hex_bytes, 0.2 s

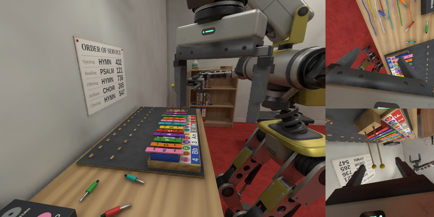R 170 155 968, -62 31 -72, 76 1 -65, 86. L 78 66 230, 0 100 0, -72 0 69, 110. Base. Camera 351, -1 29 96, 100 3 0

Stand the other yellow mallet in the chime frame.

80C8007368067E6801000800800800800800800000800800800
